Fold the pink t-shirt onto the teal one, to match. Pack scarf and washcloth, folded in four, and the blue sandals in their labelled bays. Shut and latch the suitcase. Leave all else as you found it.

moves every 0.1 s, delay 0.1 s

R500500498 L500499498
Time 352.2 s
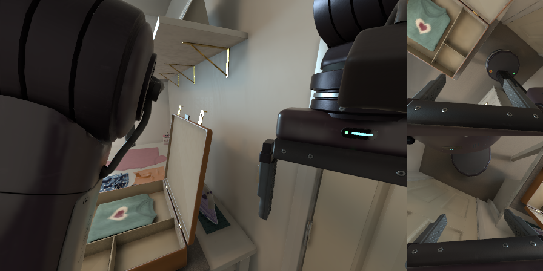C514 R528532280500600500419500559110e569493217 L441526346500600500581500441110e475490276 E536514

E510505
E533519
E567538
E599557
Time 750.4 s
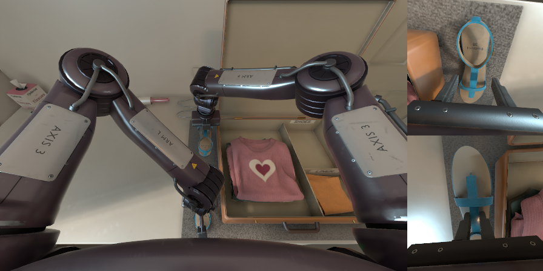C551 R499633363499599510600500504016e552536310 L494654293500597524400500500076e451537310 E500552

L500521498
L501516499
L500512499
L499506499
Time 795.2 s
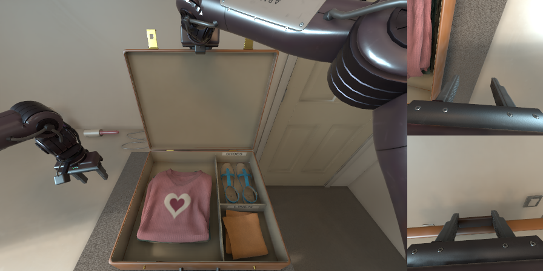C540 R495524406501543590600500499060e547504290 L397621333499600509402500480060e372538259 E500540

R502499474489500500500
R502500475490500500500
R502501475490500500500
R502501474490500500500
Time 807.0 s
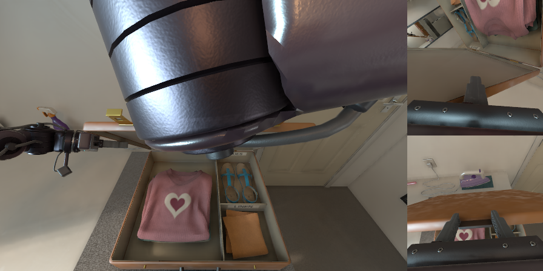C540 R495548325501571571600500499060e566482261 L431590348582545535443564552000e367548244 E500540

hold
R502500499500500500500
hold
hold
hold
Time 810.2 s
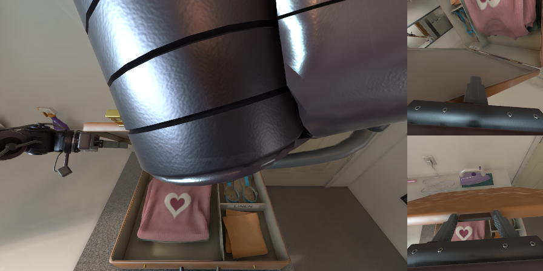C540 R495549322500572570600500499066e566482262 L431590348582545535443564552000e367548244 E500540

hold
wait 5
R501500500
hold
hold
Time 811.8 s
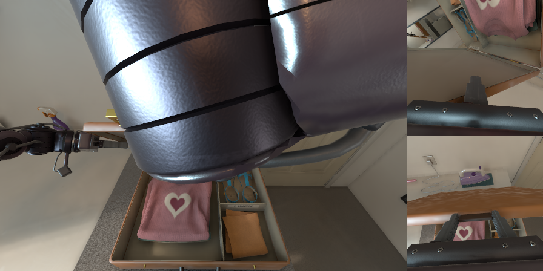C540 R495549322500572570600500499060e566482262 L431590348582545535443564552000e367548244 E500540

R501499499500500500492
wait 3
R501500499500500500490
hold
hold
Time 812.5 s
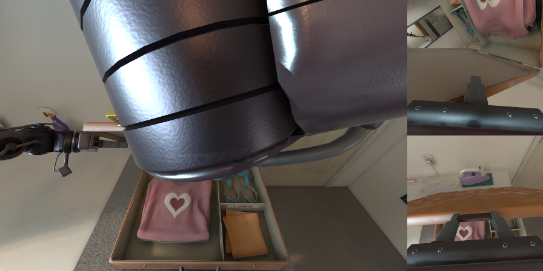C540 R495549323500572570600500499060e565482262 L431590348582545535443564552000e367548244 E500540

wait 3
L499501495
L496503490
L490501487
L484496487
L482493487
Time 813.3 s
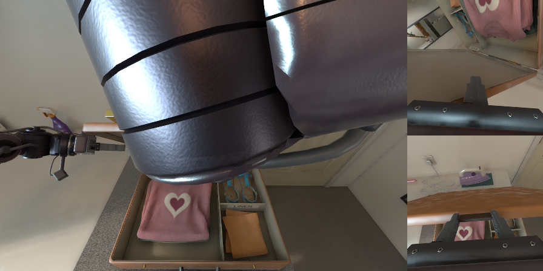C540 R494549322500572570600500499060e565482262 L427591345582545536443563552000e366551239 E500540

L481491487
L481490487
L482490488
L484491489
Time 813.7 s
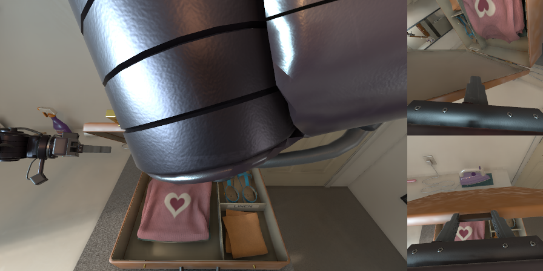C540 R495549323500572570600500499060e565482262 L418587340582544536443563552000e366554235 E500540

L485492490
L488494492
L492495494
L497497497
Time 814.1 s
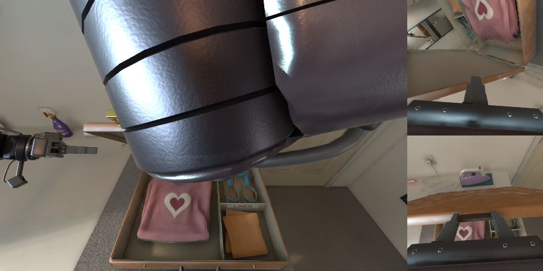C540 R495549323500572570600500499060e565482262 L412584336582545536443563552000e366555233 E500540

hold
L501499499
hold
hold
R501499500
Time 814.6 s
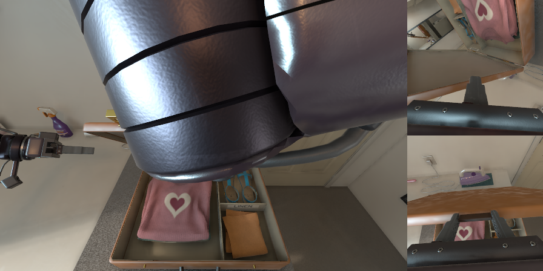C540 R495549323500572570600500499060e565482262 L411584336582545535443564552000e366555233 E500540

R501499501 B498500500
R501499503 B497500500
R501500503 B496500500
R501500504 B495500500
R501499506 B494500500
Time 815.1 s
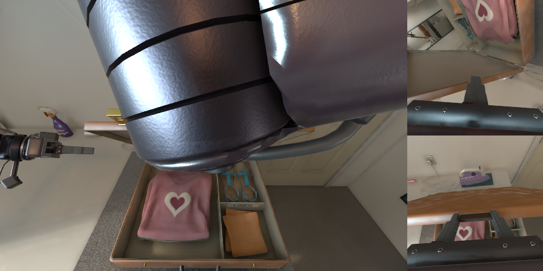C540 R495549324500572570600500499060e565482262 L411584336582545535443564552000e366555233 E500540

R501499507 B493500500
R501500508 B492500500
R501500508 B491500500
R501500509 B490500500
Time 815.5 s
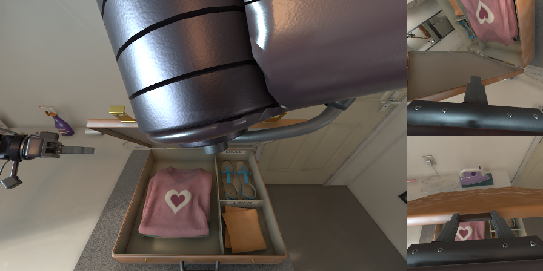C540 R495549327500572570600500499060e565483263 L411584336582545535443564552000e366555232 E500540

R501499510 B489500500
R502499511 B489500500
R502499512 B488500500
R502500513 B487500501
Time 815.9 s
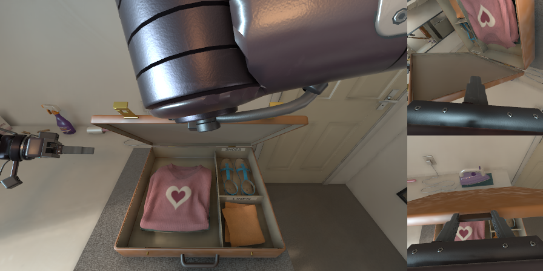C540 R495549332500572569600500499060e565484265 L411584336582545535443564552000e366555232 E500540

R502500513e496501503 B486500501
R501500514 B486500500
R501499515 B485500500
R501500515 B485500500
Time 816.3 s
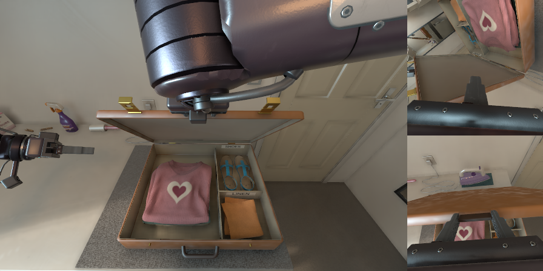C540 R495549339501572569600500499060e564485267 L411583336582545535443564552000e366555232 E500540

R501500515 B484500500
R501500516 B484500500
R501500517 B483500500
R501500517 B483500500
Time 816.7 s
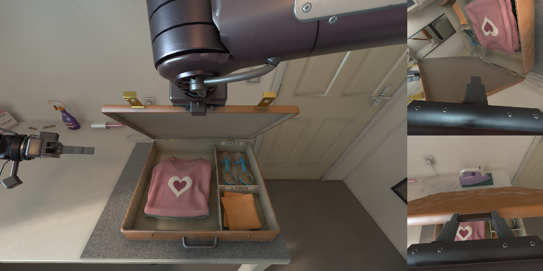C540 R495549346501572569600500499060e562486270 L411584336582545535443564552000e366555232 E500540

R501500516 B483500500
R501500517 B483500500
R502500517 B483500501
R502500516 B484500501
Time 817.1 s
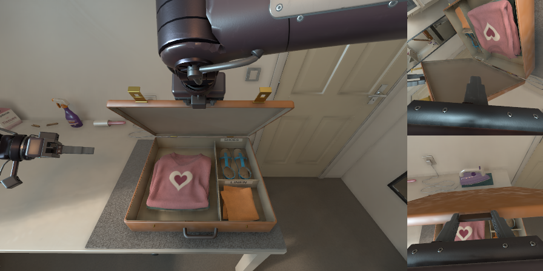C540 R495549353501572569600500499060e561488273 L411584336582545535443564552000e366555232 E500540

R501500516 B484500500
R501500517e492502505 B483499500
R501500516 B483499500
R502500516 B484500500
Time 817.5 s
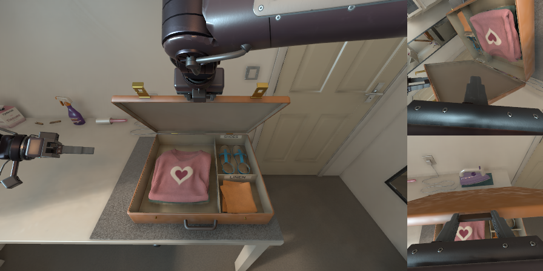C540 R495549360501572569600500499060e559489274 L411584336582545535443564552000e366555232 E500540

R502500515 B485501500
R502500515 B485500500
R501500515 B486500500
R502500514 B486500500
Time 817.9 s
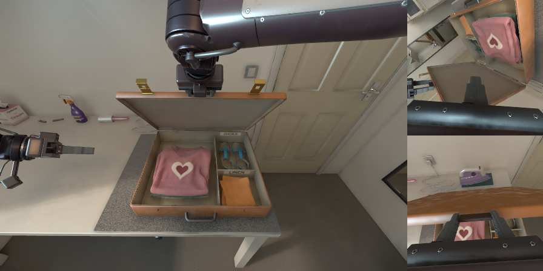C540 R495549367501572569600500499060e557491278 L411584336582545535443564552000e366555232 E500540

R502500513 B487500500
R502500512 B488500500
R502500511 B489500500
R502500511 B489500500
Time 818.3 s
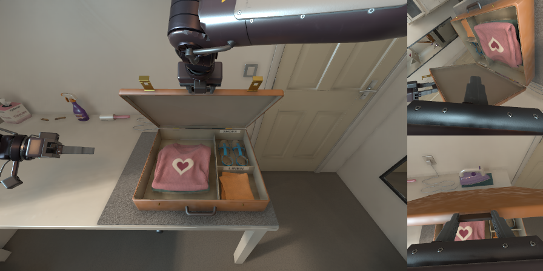C540 R496549373501572569600500499060e555492280 L411584336582545535443564552000e366555232 E500540

R502500510 B490500500
R502500508 B491500500
R502500507 B492500500
R502500507 B493500501
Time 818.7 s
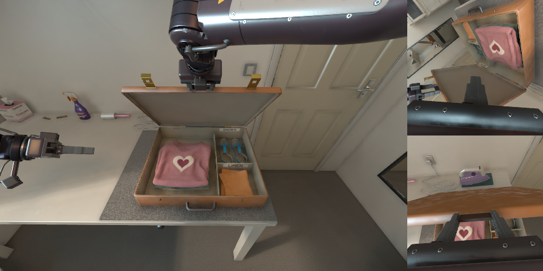C540 R496549377501572569600500499060e554493282 L411584336582545535443564552000e366555232 E500540

R502500506 B494500501
R501500505 B495500500
R501500504 B496500500
R501500502 B497500500
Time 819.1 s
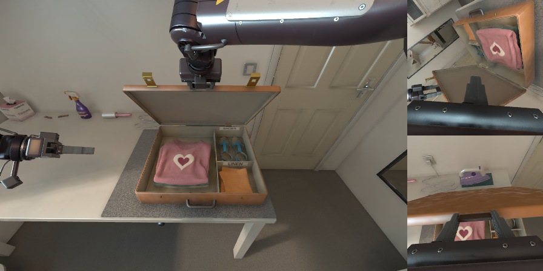C540 R496549379501572569600500499060e552494283 L411584336582545535443564552000e366555233 E500540

R501500501
hold
hold
R501503494
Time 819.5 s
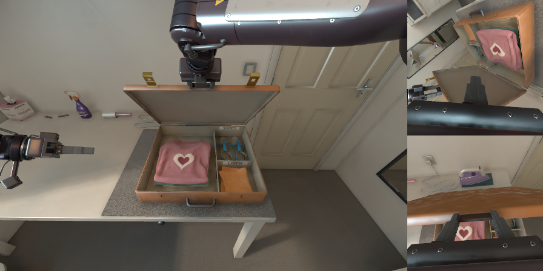C540 R496549380501572569600500499060e552494283 L411584336582545535443564552000e366555233 E500540

R501507489501500500500
R501511485
R501514482499500500500
R501515481499500500500
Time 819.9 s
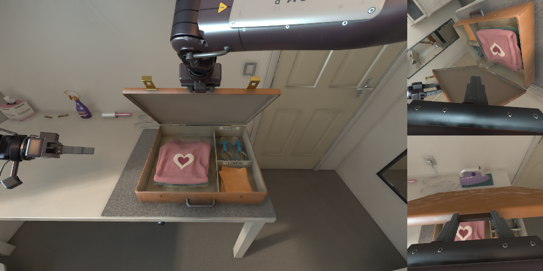C540 R496554374501570571600500499060e556494282 L411584335582545535443564552000e366555233 E500540

R501516481500500500500
R501516481
R501516482499500500500
R501516482
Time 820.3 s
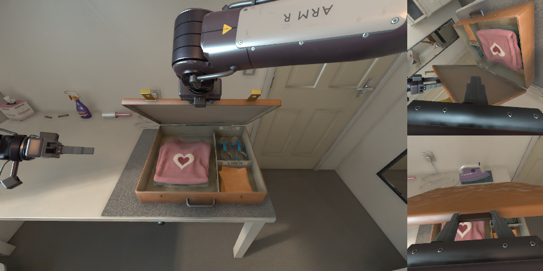C540 R496560368501569572600500499060e558494282 L411584335582545535443564552000e366555233 E500540

R501517482500500500500
R501517483
R501518483
R501518484499500500500e497501501
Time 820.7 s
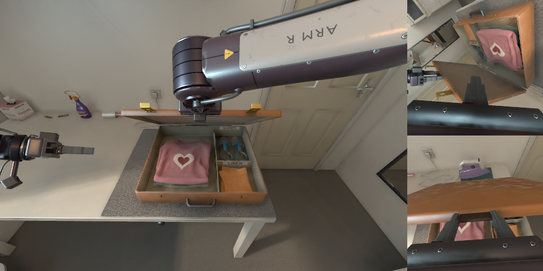C540 R495567361501568573600500499060e559494282 L411584335582545535443564552000e366555233 E500540

R501518484500500500500
R501518485
R501519485500500500500
R501519485
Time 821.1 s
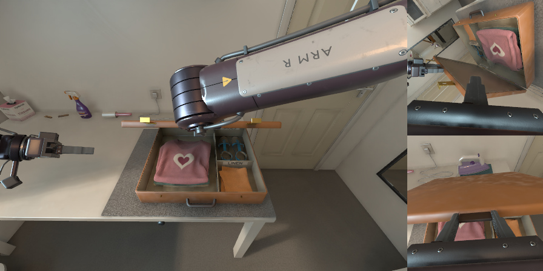C540 R495575355501567574600500499060e557495283 L411584335582545535443564552000e366555233 E500540

R501519486
R501519487500500500500
R501520487
R501520487
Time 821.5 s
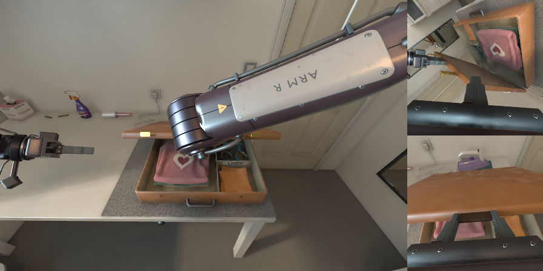C540 R495584349501565576600500499060e554497285 L411584335582545535443564552000e366555233 E500540

R501520488499500500500e490504505
R501518489500500500500
R501516491500500500500
R501513492
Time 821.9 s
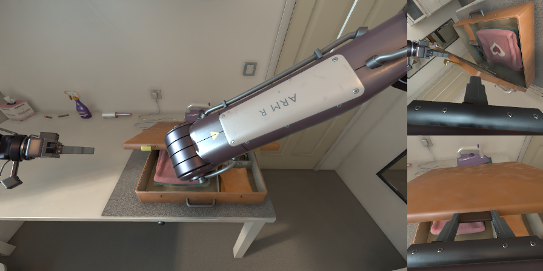C540 R495592344501564577600500499060e550499287 L411584335582545535443564552000e366555233 E500540

R501510494
hold
R501501498499500500500
hold
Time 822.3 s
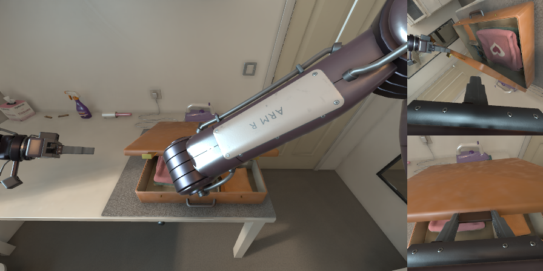C540 R495596342501564577600500499060e548500288 L411584335582545535443564552000e366555233 E500540

hold
R501504497
R502509494
R502515492
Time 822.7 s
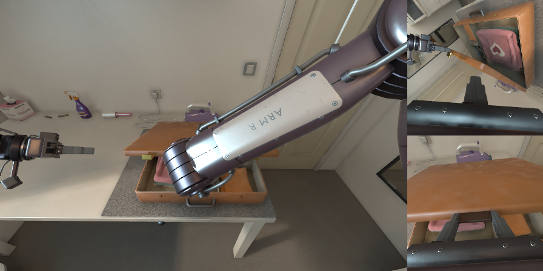C540 R495597342501564577600500499060e546501289 L411584335582545535443564552000e366555233 E500540

R501519491
R501520491499499500500
R501520491500499500500
R502520492e486510504
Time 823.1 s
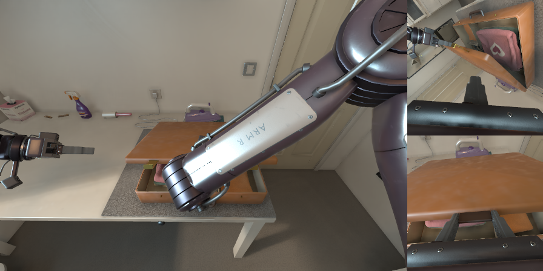C540 R495606339501563577600500499060e541506292 L411584335582545535443564552000e366555233 E500540

R502521492
R502519493500500500500
R501520493
R501521493500500501500e493520510
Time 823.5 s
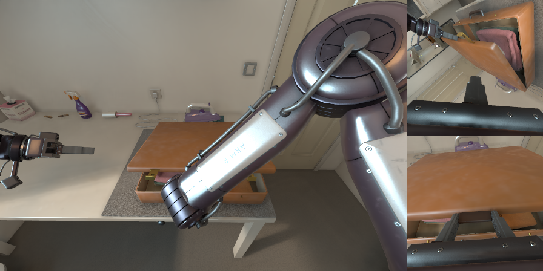C540 R495615336501562579600500499060e534512294 L411584335582545535443564552000e366555233 E500540

R501521493e498525513
R501521494500500501500e496522511
R501520494e493519507
R501519495e499520508
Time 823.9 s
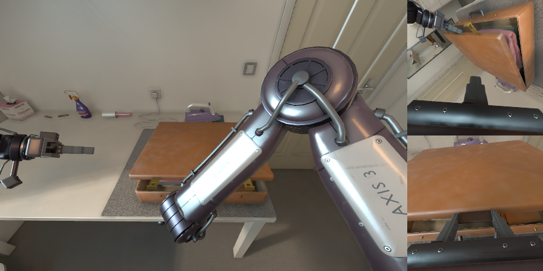C540 R495625333501560580600500499060e529522298 L411584335582545535443564552000e366555233 E500540

R501517496499499500500e504522510
R502514496e504517508
R502510497
hold
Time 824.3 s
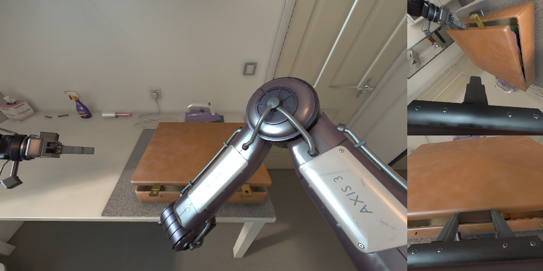C540 R495632332501560580600500499060e529530300 L411584335582545535443564552000e366555232 E500540

hold
R501499498
hold
hold
R501500498
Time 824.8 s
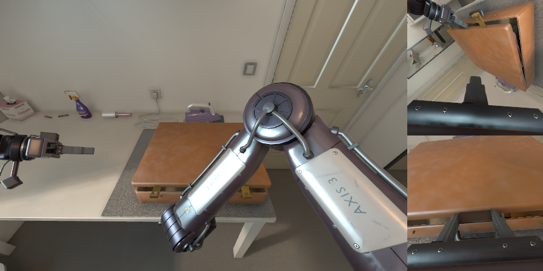C540 R495633332501560580600500499060e529530300 L411584335582545535443564552000e366555232 E500540

R501501498
R502503498500500500500
R502504498
R502503498
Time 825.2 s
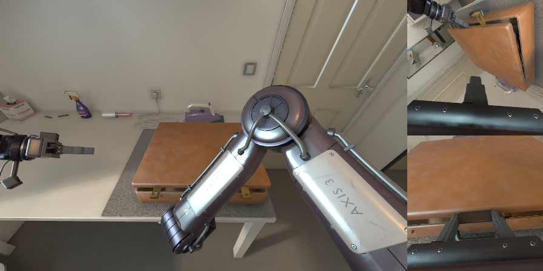C540 R495634332501559581600500499060e527532300 L411584335582545535443564552000e366555232 E500540

R502503498e505505503
R502504498e508508505
R502504498e508508505
R502504498e509507505
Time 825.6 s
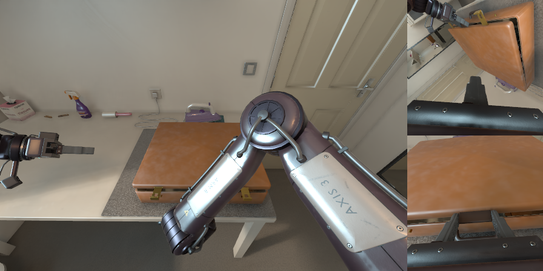C540 R495636332501559581600500499060e529535302 L411584335582545535443564552000e366555232 E500540

R502504498
R502504498
R502503498
R502504498
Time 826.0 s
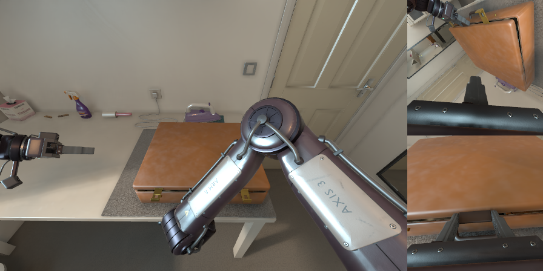C540 R495638332501559581600500499060e529538302 L411584335582545535443564552000e367555232 E500540

R502504498
R502504498
R502504498
R502504498
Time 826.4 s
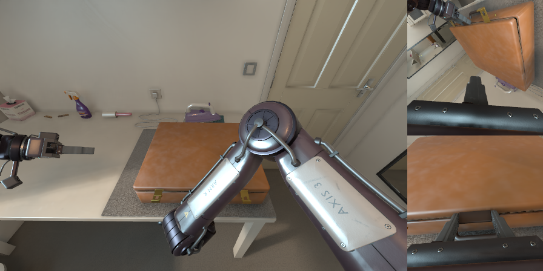C540 R495640332501559581600500499060e528539302 L411584335582545535443564552000e367555232 E500540

R502504498e506505503
R502504498e509506504
R502504498e510506504
R502503498e509507504
